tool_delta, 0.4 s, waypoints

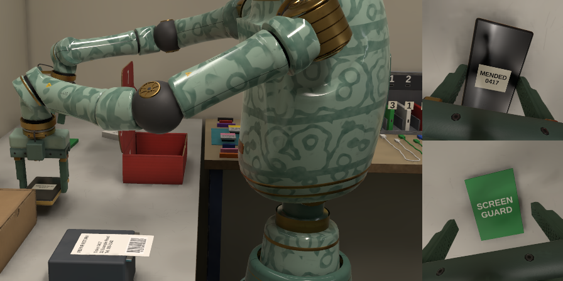R -436 398 1702, -21 98 1, 6 0 100, 109. L -339 416 1214, 0 99 14, 100 0 1, 74. Base. Camera 1260, 1 25 97, 100 -2 0

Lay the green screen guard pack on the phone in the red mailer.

R500500500 L512517419499500501497 B500500500
